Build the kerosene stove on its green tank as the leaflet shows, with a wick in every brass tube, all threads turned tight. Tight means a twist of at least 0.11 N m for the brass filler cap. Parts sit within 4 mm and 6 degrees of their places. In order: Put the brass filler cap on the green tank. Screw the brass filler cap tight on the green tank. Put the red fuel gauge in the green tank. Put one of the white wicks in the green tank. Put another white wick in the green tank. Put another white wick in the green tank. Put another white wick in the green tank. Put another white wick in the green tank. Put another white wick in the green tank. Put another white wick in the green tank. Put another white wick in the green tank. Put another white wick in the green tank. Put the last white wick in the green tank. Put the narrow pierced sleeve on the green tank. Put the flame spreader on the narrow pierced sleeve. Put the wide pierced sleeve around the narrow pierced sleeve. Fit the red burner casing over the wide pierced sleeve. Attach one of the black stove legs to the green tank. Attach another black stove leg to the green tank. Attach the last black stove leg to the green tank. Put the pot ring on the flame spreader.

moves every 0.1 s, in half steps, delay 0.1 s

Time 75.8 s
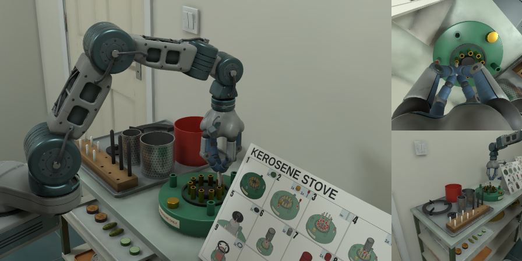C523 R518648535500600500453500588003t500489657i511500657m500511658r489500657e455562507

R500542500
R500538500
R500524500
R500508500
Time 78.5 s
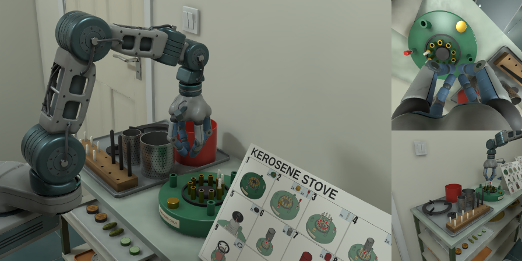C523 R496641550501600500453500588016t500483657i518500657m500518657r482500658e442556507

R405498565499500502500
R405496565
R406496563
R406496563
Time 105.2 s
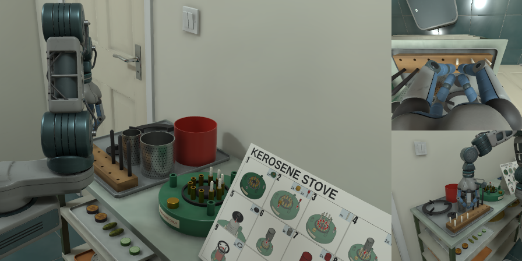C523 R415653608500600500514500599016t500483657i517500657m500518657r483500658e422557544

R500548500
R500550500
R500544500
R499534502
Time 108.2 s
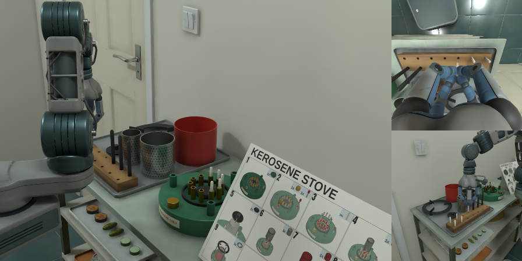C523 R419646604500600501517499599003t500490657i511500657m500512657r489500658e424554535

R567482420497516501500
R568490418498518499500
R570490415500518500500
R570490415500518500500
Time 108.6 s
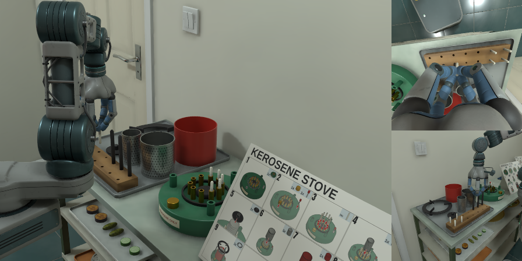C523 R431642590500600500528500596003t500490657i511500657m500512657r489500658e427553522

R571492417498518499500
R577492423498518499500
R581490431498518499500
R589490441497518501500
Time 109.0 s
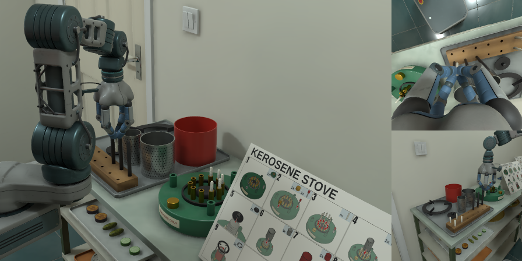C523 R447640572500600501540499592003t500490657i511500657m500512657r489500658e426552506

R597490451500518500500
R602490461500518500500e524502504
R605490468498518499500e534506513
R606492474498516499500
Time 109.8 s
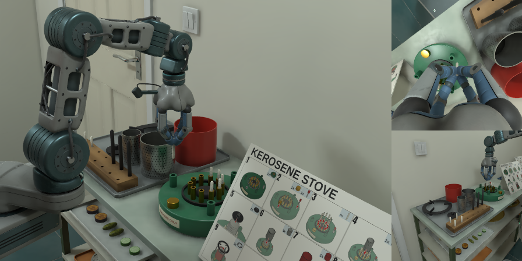C523 R492636554499600500564501577003t500490657i511500657m500512657r489500658e441555510

R581512482499514497500
R548528489
R516538498
R501528503
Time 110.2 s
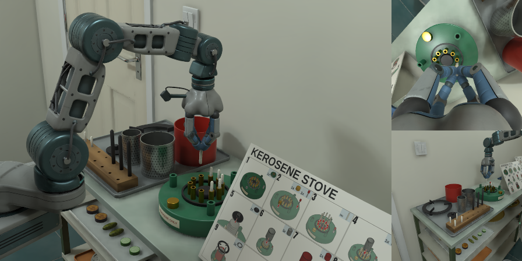C523 R507640550499600500570501572003t500490657i511500657m500512657r489500658e448558513

hold
hold
hold
hold
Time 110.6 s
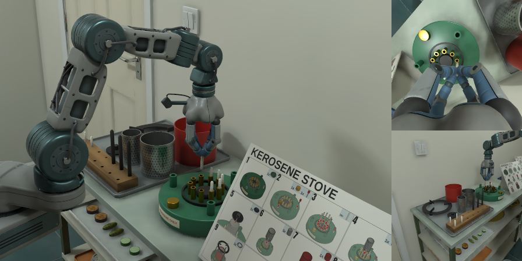C523 R507642551500600500570500572003t500490657i511500657m500512657r489500658e448558513

hold
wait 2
R498516499
R498534499
R500542500
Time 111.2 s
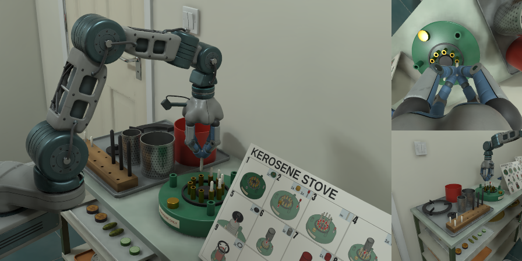C523 R506644551500600500570500572003t500490657i511500657m500512657r489500658e448558513

R500542500
R500540500
R498538499t500507496i485501491r516501490
R498524499i485501491r516501490
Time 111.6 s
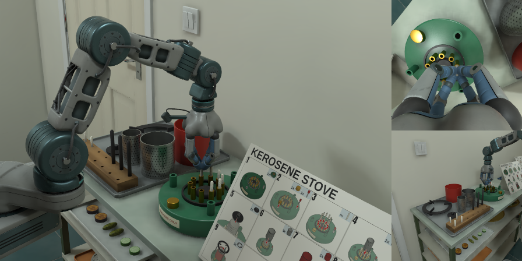C523 R506654551500600500570500572003t500490657i511500657m500512657r489500657e451560515

R500508500i485501492r516501491
Ri485501491r516501491
hold
Rt500505498i488501494m500489494r512501494
Rt500502499i496500498m500496498r504500498
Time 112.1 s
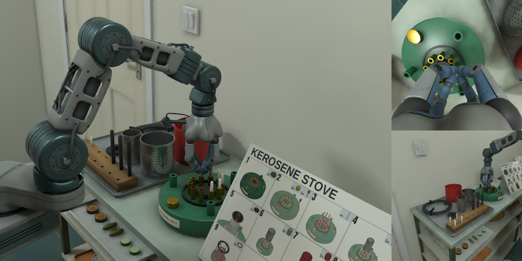C523 R506655551500600500570500572003t500490657i511500657m500512657r489500657e451561515

Rt500499500i501500500m500501500r499500500
Rt500497500i503500500m500503500r497500500
Rt500495500i504500500m500505500r496500500
hold
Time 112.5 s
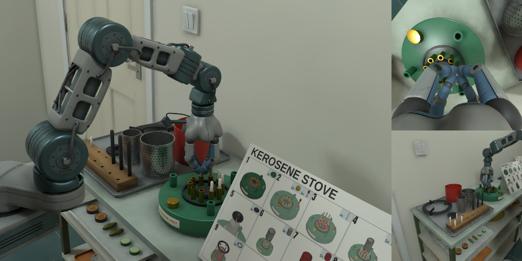C523 R506655551500600500570500572007t500488657i513500658m500514657r487500658e451560515

Ri503500500m500501500r497500500
Rt500498500i503500500m500500501
Ri502500500r498500500
Rm500501500
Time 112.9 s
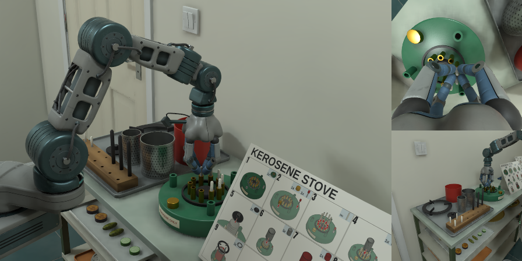C523 R506655551500600500570500572014t500484657i517500658m500517657r484500658e451560515

hold
hold
R497474501
R491452506
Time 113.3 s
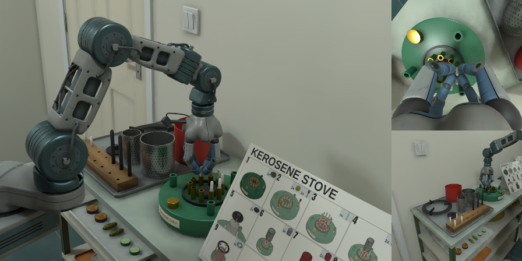C523 R506655551500600500570500572016t500483657i517500658m500517657r483500658e451560514

R465450527500498500500
R438466550499494502500
R420480567499492502500e466490509
R415488571500492500500
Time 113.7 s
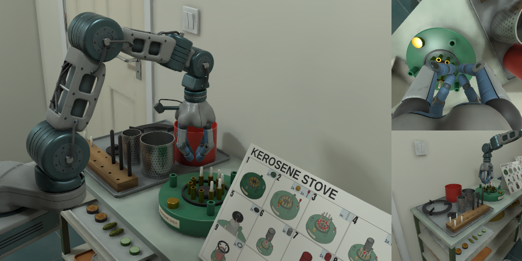C523 R499646556500600500568500573016t500483657i517500658m500518657r483500658e445557515

R412492569500490500500
R412492572502490501500
R411492573501492503500
R413492570499492502500
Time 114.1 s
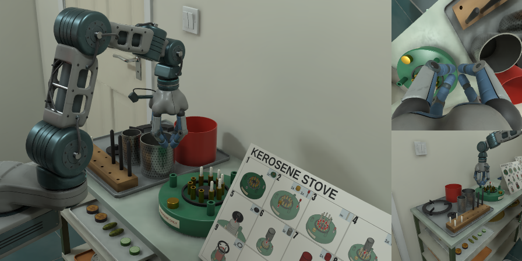C523 R481644571501600500563500578016t500483657i517500658m500518657r483500658e438555518

R414492573500490500500
R412492572502490501500
R413492570502492501500
R413492570500492500500
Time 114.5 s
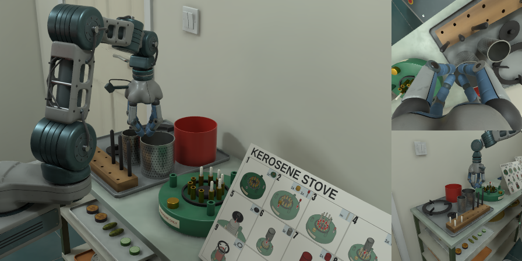C523 R462642587500600500558500582016t500483657i517500658m500518657r483500658e434554524

R412492572499490502500
R412492572499490502500
R413492570502492501500
R413492570502492501500
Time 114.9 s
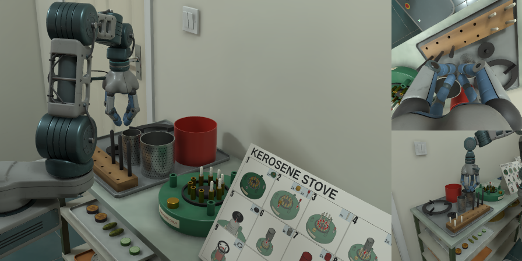C523 R441641604500600499552501586016t500483657i517500658m500518657r483500658e429555537

R412494572502490501500e479514558
R415502571500490500500
R424526560500492500500
R438552550502494501500
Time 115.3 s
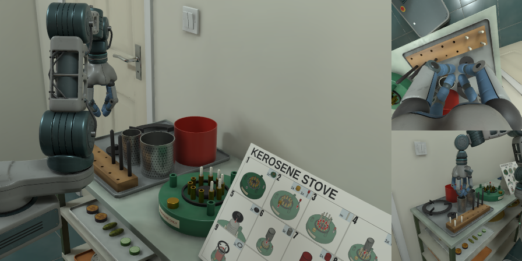C523 R422640619500600499546500589016t500483657i517500658m500518657r483500658e423558551

R463564531
R484558513
R498536503
hold
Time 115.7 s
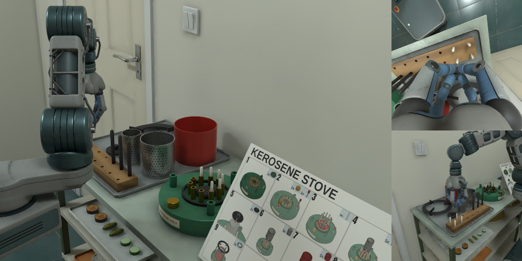C523 R415653624500600500544500590016t500483657i517500658m500518657r483500658e421561558

hold
hold
hold
hold
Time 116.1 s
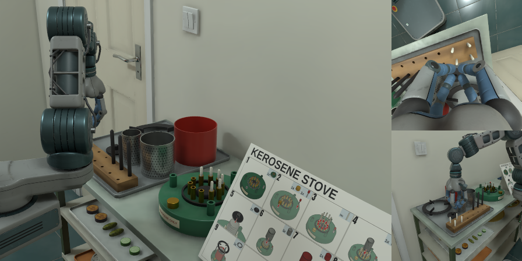C523 R415653624500600500544500590016t500483657i517500658m500518657r483500658e421561558

hold
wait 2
R500516500
R500534500
R500548500
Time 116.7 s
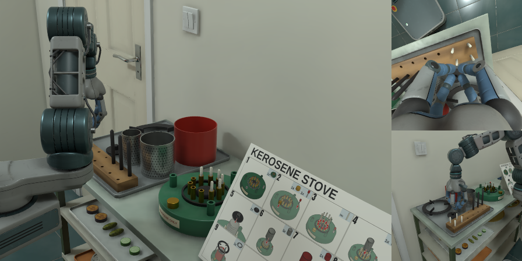C523 R415655624500600500544500590016t500483657i517500658m500518657r483500658e421561558

R500552500
R501544498
R500534500
R498518499
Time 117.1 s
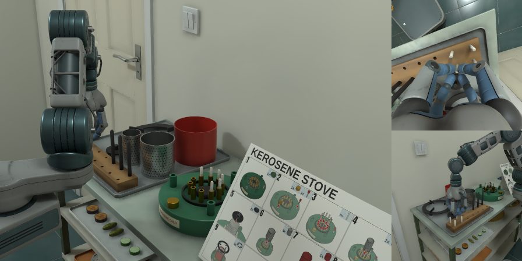C523 R416665624500600500544500590016t500483657i517500658m500518657r483500658e421564562

hold
hold
hold
Rt500504501i495500500m500496501r506500500
hold
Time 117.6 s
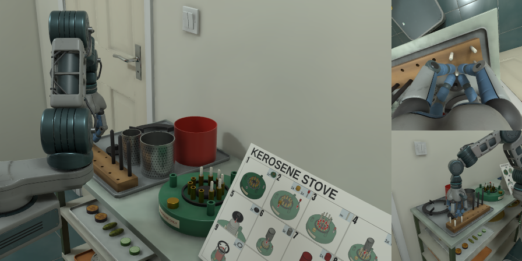C523 R415667624500600500544500590016t500483657i517500658m500518657r483500658e421565563

Rt500505500i495500500m500495500r506500500
Rt500506500i494500500m500494500r506500500
Rt500506500i494500500m500494500r506500500
Rt500504499i499500499m500499499r501500499
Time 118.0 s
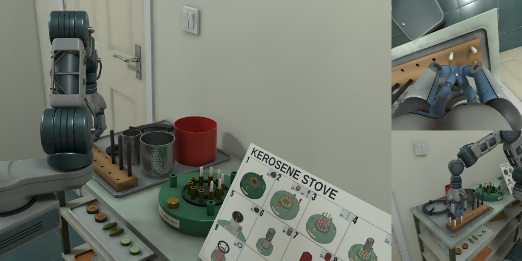C523 R415667624500600500544500590007t500488658i513500658m500513658r488500658e421565562

Rt500504497i493500496m500493496r508500496
Rt500507495i487500492m500487492r514500492
Rt500510494i483500490m500482490r518500490
Rm500483490r517500490
